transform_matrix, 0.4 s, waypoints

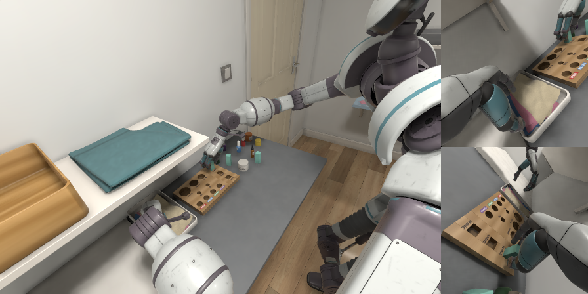R 693 -185 68, 27 -6 -96, 41 91 5, 36, tips 21 30 153, 30 86 155, 6 86 154. L 764 226 94, 15 -14 -98, -71 67 -20, 74, tips 21 -10 153, 30 -105 155, 5 -105 154. Base. Camera 356 604 755, 27 -78 -57, -96 -27 -9
right matrix: -0.871 0.413 0.266 0.693 0.411 0.909 -0.064 -0.185 -0.268 0.054 -0.962 0.068; gripper: 0.036; thumb: 0.021 0.030 0.153; index: 0.030 0.086 0.155; middle: 0.006 0.086 0.154
left matrix: -0.686 -0.713 0.146 0.764 -0.728 0.671 -0.142 0.226 0.003 -0.203 -0.979 0.094; gripper: 0.074; thumb: 0.021 -0.010 0.153; index: 0.030 -0.105 0.155; middle: 0.005 -0.105 0.154
base: 0.000 0.000 0.000

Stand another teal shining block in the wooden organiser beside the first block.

right matrix: -0.873 0.409 0.266 0.693 0.407 0.911 -0.062 -0.186 -0.267 0.054 -0.962 0.089; gripper: 0.037; thumb: 0.021 0.029 0.153; index: 0.029 0.087 0.155
left gripper: 0.075
